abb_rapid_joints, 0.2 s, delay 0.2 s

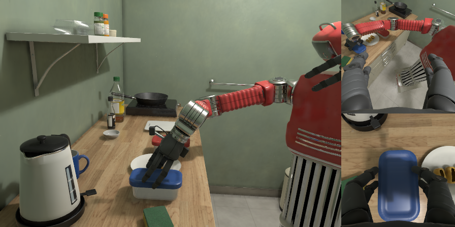R joints 79 28 -66 69 -139 95 -13, 717 -304 77, 36 -36 -86, -71 -71 0, 72, tips 18 -50 148, 18 38 148, -18 54 147, -18 -54 147. L joints 88 27 -31 90 -58 103 -108, 431 71 420, -25 -76 -60, -97 22 12, 126, tips 18 74 147, 18 -74 147, -18 -74 147, -18 74 147. Torso joints 437. Camera 1187 282 494, -65 -71 -27, -74 67 4
T_ROB_R: MoveAbsJ [79.4,28.4,-66.4,69.0,-138.5,94.9,-12.9], vmax, fine, tool0;
T_ROB_R: g_MoveTo 71.9;
T_ROB_R: Set_thumb [18.4,-50.4,148.4];
T_ROB_R: Set_index [18.4,37.5,147.6];
T_ROB_R: Set_middle [-18.4,54.1,146.8];
T_ROB_R: Set_ring [-18.4,-54.5,146.9];
T_ROB_L: MoveAbsJ [88.4,26.7,-31.3,89.7,-58.1,102.8,-107.9], vmax, fine, tool0;
T_ROB_L: g_MoveTo 126.1;
T_ROB_L: Set_thumb [18.4,74.0,146.6];
T_ROB_L: Set_index [18.4,-74.1,146.5];
T_ROB_L: Set_middle [-18.4,-74.1,146.5];
T_ROB_L: Set_ring [-18.4,74.1,146.5];
Set_torso [436.5];

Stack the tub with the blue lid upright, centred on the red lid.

T_ROB_R: MoveAbsJ [84.6,29.0,-65.2,70.1,-136.0,99.9,-15.0], vmax, fine, tool0;
T_ROB_R: g_MoveTo 88.1;
T_ROB_R: Set_thumb [18.4,-52.3,146.4];
T_ROB_R: Set_index [18.4,52.3,146.7];
T_ROB_R: Set_middle [-18.4,50.6,146.7];
T_ROB_R: Set_ring [-18.4,-49.9,146.7];
